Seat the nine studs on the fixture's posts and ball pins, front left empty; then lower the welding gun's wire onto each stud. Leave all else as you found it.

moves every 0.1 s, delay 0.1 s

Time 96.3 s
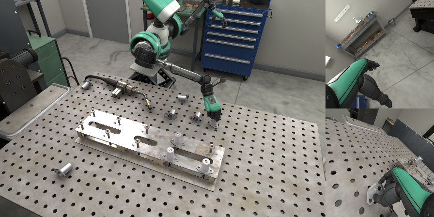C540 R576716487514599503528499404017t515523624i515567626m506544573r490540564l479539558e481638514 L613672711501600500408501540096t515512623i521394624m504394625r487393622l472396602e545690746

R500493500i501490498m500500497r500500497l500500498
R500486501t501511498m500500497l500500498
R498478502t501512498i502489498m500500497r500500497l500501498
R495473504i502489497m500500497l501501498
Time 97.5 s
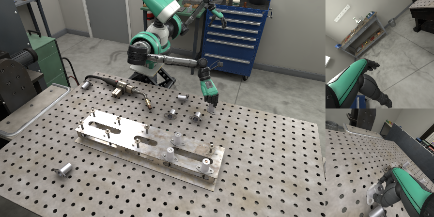C540 R570695493514599503528499404016t515524624i516565626m506545563r490542557l478542551e470635515 L613672711501600500408501540096t515512623i521394624m504394625r487393622l472396602e545690746

hold
B506500500
B515500500
B524500500
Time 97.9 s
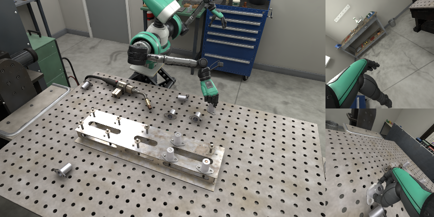C540 R570695492514599503528499404016t515524624i516565626m506545563r490542556l478542551e471635514 L613672711501600500408501540096t515512623i521394624m504394625r487393622l472396602e546690745

B528500500
B528501500
B522501500
B511500500
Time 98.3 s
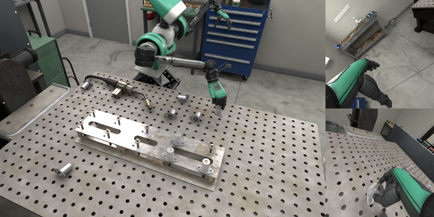C540 R581695488514599503528499404016t515524624i516565626m506545562r490542556l478542551e481635510 L624673706500600500408500540096t515512623i521394624m504394625r487393622l472396602e556691741

hold
hold
hold
hold
